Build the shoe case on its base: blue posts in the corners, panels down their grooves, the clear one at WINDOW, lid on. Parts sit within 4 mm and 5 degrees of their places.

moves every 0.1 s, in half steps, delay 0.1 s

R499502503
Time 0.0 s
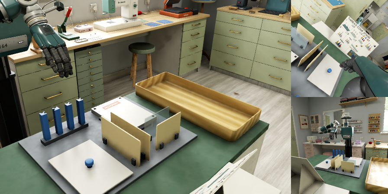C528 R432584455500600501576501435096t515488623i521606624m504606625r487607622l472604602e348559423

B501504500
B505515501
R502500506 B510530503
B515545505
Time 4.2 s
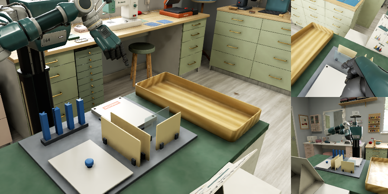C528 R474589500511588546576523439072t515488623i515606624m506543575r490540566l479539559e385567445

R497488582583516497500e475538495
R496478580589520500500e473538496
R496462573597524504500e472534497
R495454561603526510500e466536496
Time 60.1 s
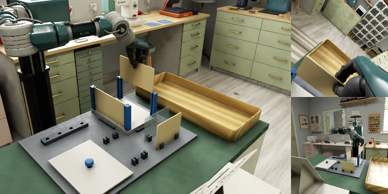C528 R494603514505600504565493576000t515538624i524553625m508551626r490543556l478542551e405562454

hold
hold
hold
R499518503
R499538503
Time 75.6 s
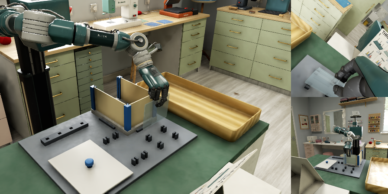C528 R515618467500600500571500429000t515538624i524552625m506553625r490542557l478541552e417554464

R451400552499500498500e464432493
R431428573e459440489
R415462589e459452489
R408484596500500500500e464462490
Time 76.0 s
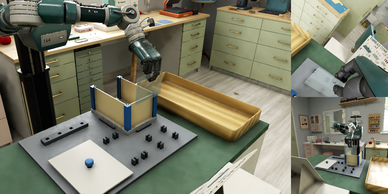C528 R506598476501600499571499429000t515538624i524552625m506553625r490542556l478542551e410541462

R407500599499500498500e472470495
R406502597e478470500
R406504600e487470506
R406504600500500500500e495470513
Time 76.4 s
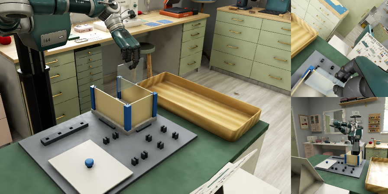C528 R487596494502600498571497429000t515538624i524552625m506553625r490542556l478542551e404534461

R407506599e503470519
R410510595500500500500e512474525
R426518579e520482525
R452528554
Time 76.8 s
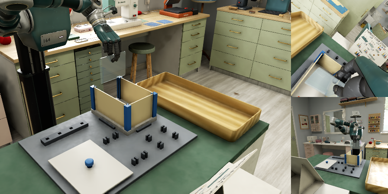C528 R468596512503600497571496429000t515538624i524552625m506553625r490542556l478542551e404529464

R476528528
R492518513
hold
hold
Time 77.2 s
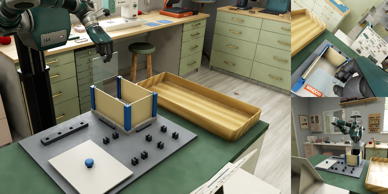C528 R461600519503600497571496429000t515538624i524552625m506553625r490542556l478542551e408529467

hold
R501504504497500499500
R501508504495502496500
R501512504495502496500
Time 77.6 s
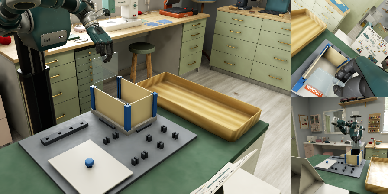C528 R461600519503600497571496429000t515538624i524552625m506553625r490542556l478542551e408529467

R502514506495502496500
R502514506496502498500
R499514506
R499514503
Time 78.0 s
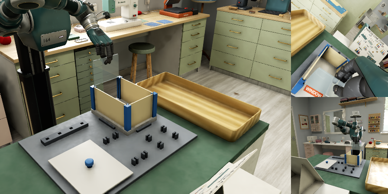C528 R462603520505600494569492429000t515538624i524552625m506553625r490542556l478542551e411529469

R498514501
R499512503
hold
hold
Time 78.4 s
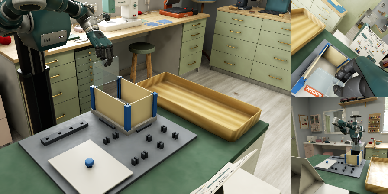C528 R462605519505600494569492428000t515538624i524552625m506553625r490542556l478542551e412531469

Rt501512496i498493497m500494498r500501500l500500499
hold
R499504503
R499518503
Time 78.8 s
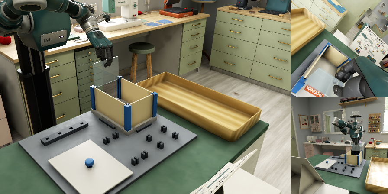C528 R462605520505600494569492428000t515538624i524552625m506553625r490543556l478542551e412531469

R499538503
R501556502
R501566502e519526504
R501570502
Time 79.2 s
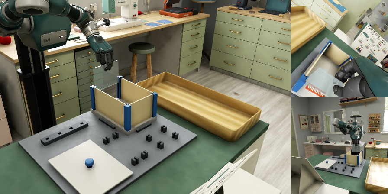C528 R462611519505600494569492428000t515538624i524552625m506553625r490543556l478542551e414534469

R499568503502500499500
R499564503
R498556501
R499540503500500500500
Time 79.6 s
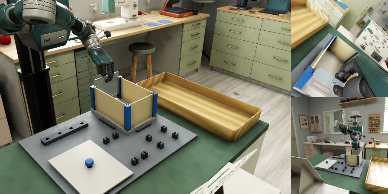C528 R462624519505600494569492428000t515538624i524552625m506553625r490543556l478542551e419542470

R499526503
R499514503
hold
hold
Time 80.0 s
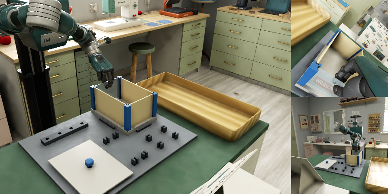C528 R462630519505600494569492428000t515538624i524552625m506553625r490543556l478542551e421547470

Rt501507498i499497499m500497498
R501500502t500501500i500499500m500499500
Rt500499500i500501500m500501500
Rt500499500i500501500m500502500
Rt500498500i500502500m500502500
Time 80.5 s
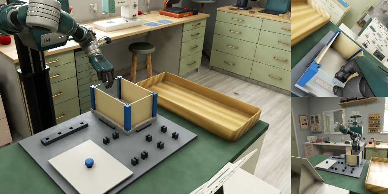C528 R462630519505600495569492428002t515536624i524553625m506554625r490543556l478542551e421547470

R499498503t500498500i500503500m500503500
R499482503t500492500i500510500m500510500r500499502l500499501e491474501
R500462500t500487500i500515500m500515500r500498506l501498505
R499446481t500483500i500518500m500517500r500499504l501499504
R498446453501500502500t501484500i500516500m500515500r500497504l500500504
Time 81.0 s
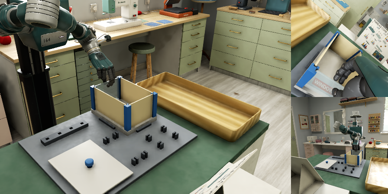C528 R462626519505600495569492428020t514528624i524563625m506564625r490542559l478540552e420543470

R496458416t501491500r500498504l501499504
R494474388501500502500l501499504e387476429
R493486372501498502500e376486431
R494492369501498502500r500501501e379498442
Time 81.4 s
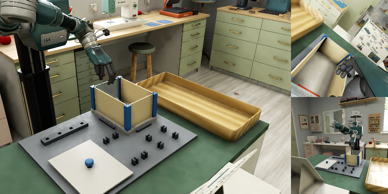C528 R462618504504600496569494428050t515514624i524579625m506579625r490539564l479539558e404538459

R495496371r500501501l500500501e385508452
R496498372501500502500e396512464
R495500371r500500501e404512473
R495502371501500502500
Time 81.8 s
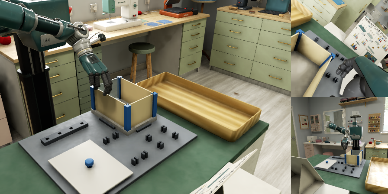C528 R461616478503600497570496429050t515514624i524579625m506579625r490540566l478539559e381539449

R493506372499500503500
R493510372499498503500
R494518374501498502500
R495526375501500502500e461540488
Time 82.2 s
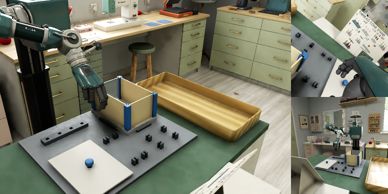C528 R460617452501600498571498429050t515514624i524579625m506579625r490540566l478539560e367543445

R494542381501500502500e479540490
R494560391
R495580414
R496592440498500501500
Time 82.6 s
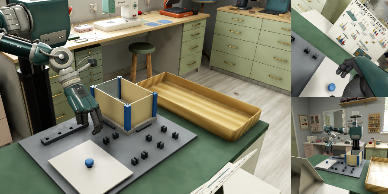C528 R460625427500600500571500430050t515514624i524579625m506579625r490540566l478539560e362551443

R499584469
R500562490500500500500
R501532502
hold
